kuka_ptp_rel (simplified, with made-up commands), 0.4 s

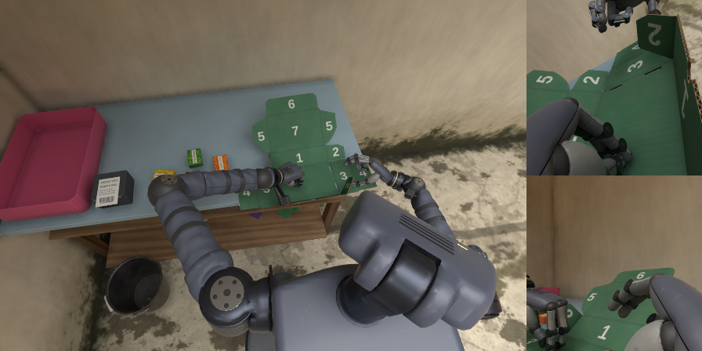R joints 11 35 -13 83 132 -57 -57, 521 -174 84, 4 91 -41, 69 27 67, 64, tips 15 7 124, 23 86 126, 6 86 125, -10 40 66, -21 39 59. L joints 81 35 -115 99 40 -14 43, 528 17 16, 13 -21 -97, -51 82 -25, 0, tips 16 -47 122, 25 -49 125, 7 -48 124, -10 -43 56, -22 -42 51. Torso joints 656. Base. Camera -15 152 972, 52 -1 -85, -5 -100 -2

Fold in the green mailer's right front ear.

R: PTP_REL {A1 0.07, A2 -4.14, A3 -3.37, A4 3.45, A5 -4.60, A6 5.74, A7 1.53}
R: GRIP(61.5)
L: PTP_REL {A1 -0.02, A2 -0.01, A3 0.05, A4 0.05, A5 -0.04, A6 -0.10, A7 0.02}
